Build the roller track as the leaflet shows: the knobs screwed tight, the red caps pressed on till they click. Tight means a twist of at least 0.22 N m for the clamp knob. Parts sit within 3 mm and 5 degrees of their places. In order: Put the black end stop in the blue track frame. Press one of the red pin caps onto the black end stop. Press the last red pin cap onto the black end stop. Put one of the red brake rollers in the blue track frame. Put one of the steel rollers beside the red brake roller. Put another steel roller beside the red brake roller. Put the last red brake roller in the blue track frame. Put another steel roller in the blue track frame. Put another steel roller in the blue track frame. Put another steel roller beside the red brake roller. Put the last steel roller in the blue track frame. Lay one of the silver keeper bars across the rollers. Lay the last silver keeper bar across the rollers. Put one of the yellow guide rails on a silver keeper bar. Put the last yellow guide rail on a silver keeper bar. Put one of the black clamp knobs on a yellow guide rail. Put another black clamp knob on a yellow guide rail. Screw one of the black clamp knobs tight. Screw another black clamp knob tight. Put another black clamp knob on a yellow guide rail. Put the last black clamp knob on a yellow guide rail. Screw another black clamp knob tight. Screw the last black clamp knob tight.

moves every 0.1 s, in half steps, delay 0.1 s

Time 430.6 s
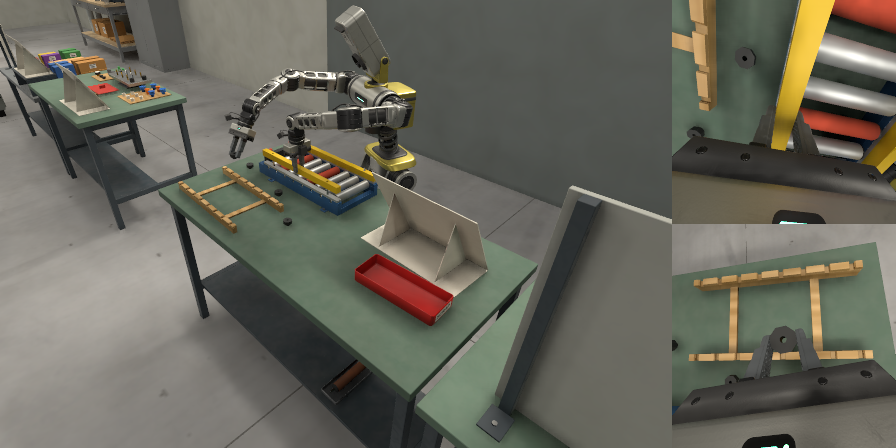C535 R388696651465582455421500561032e442640738 L457710643501600500571500570024e509635598

L502510500
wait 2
L502508500
L500504500
L500500500
L500496500
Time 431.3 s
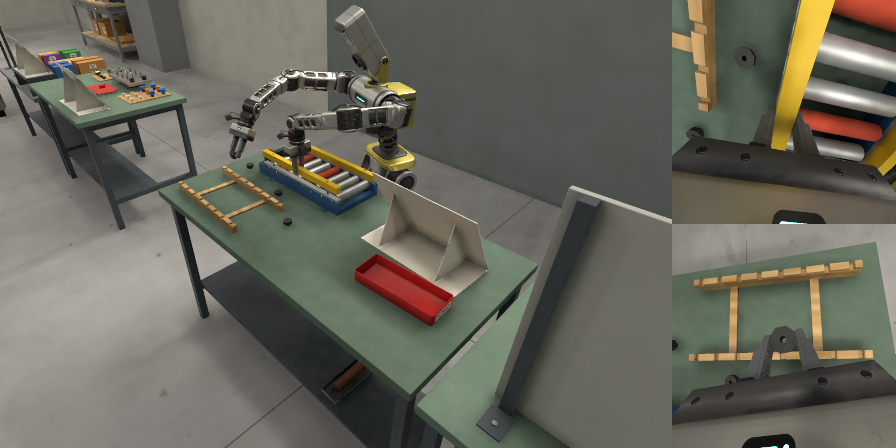C535 R388696651465582455421500561032e442640738 L457710643501600500571500570024e509635598

L498492500
L496492500e500490502
L496494502
L496496502
L496496502
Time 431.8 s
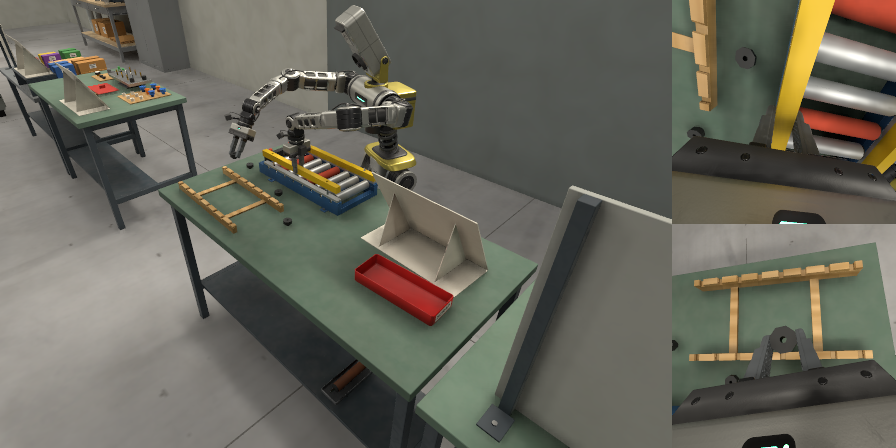C535 R388696650465582455421500561032e442640738 L457709643501600500571499570024e509634598

hold
hold
L498496502
L500496502
hold
L502496500
L502498500
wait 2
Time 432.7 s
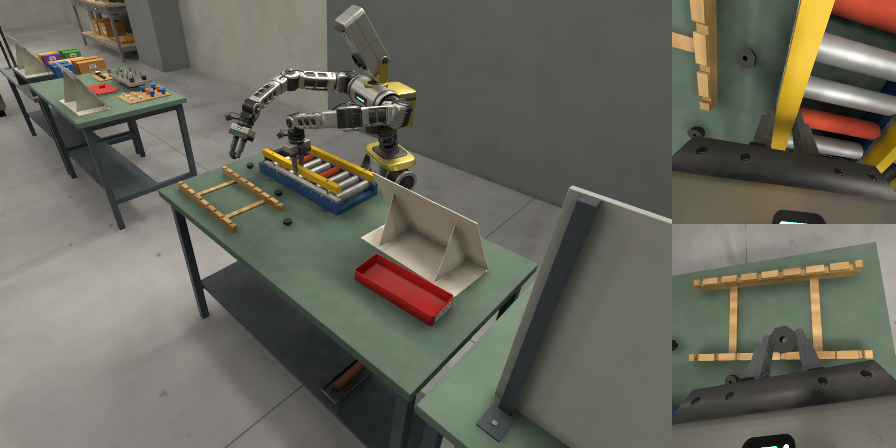C535 R388696651465582455421500561032e442640738 L457709643501600500571500570024e509634598

hold
L500500500
L500504500
L502508500
L502508500
L500506500
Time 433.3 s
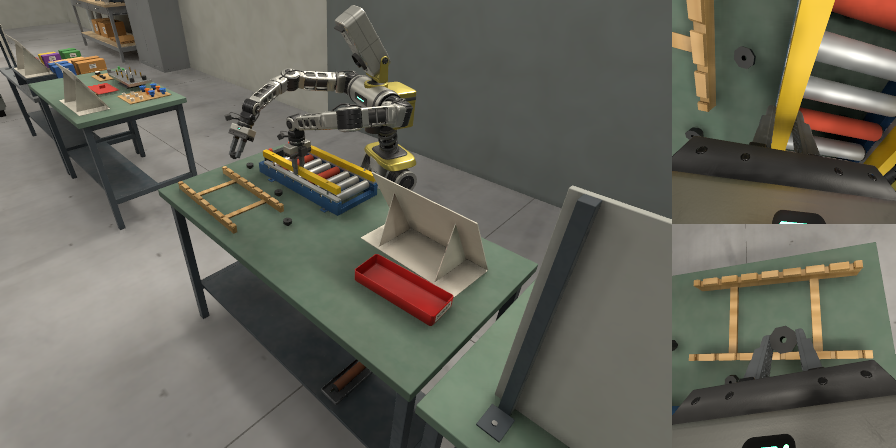C535 R388696651465582455421500561032e442640738 L457711643501600500571500570024e509635598

L500504500
L500502500
hold
hold
L500506500
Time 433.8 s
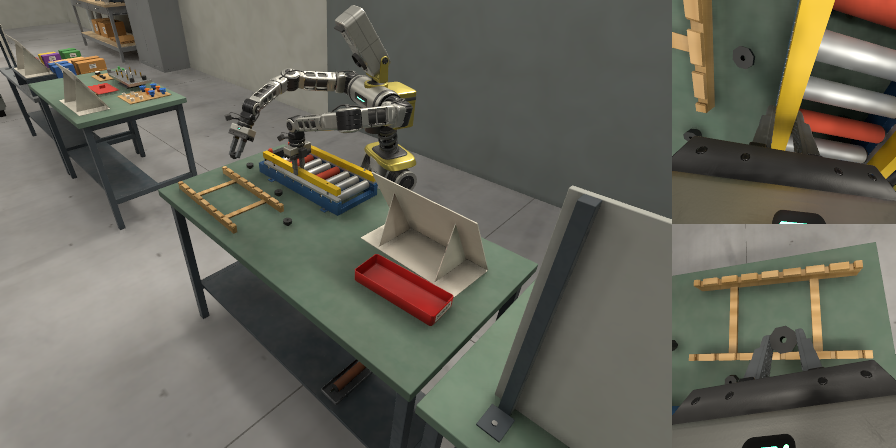C535 R388696651465582455421500561032e442640738 L457712643501600500571500570024e509636598

L500514500
L500518500
L500518500
L500514500
L500508500
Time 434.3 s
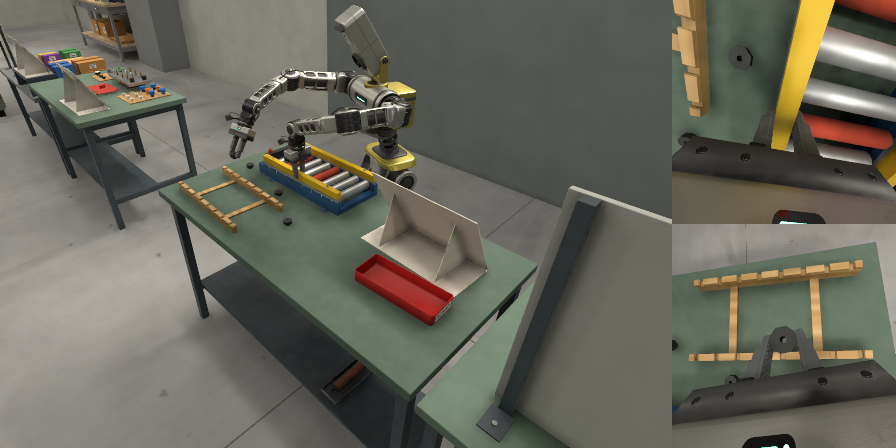C535 R388696651465582455421500561032e442640738 L457717643501600500571500570024e508638598

hold
L500498500502500502500
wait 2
L500502502500500500514
L500502502500500500512
hold
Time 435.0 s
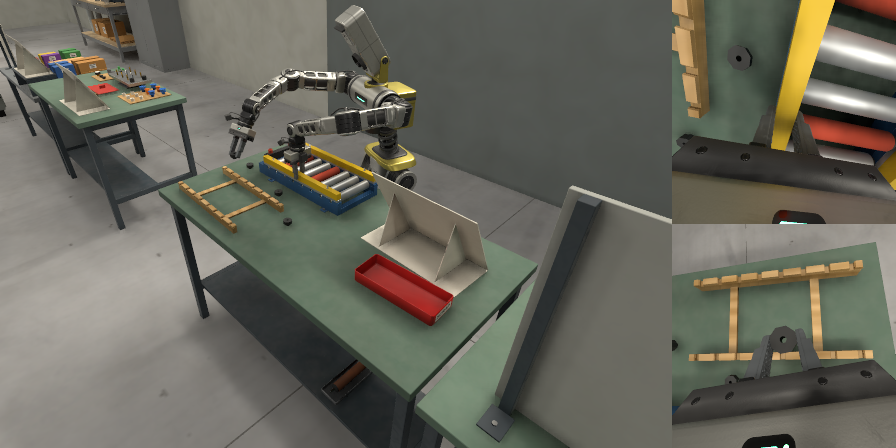C535 R388696651465582455421500561032e442640738 L457717643501600499571500570037e508638598

L500500500502500502500
hold
hold
L500480500
L500460498500498500500
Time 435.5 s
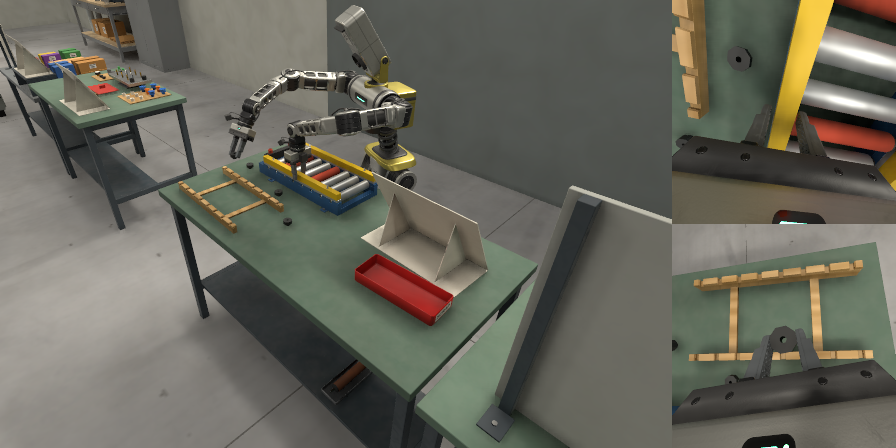C535 R388696651465582455421500561032e442640738 L457717643500600500571500570036e508638598

L500450488500492500500
L498452472500482498520
L495466450500464500500
L491484428500446500500
L489500410500434500500e532494476
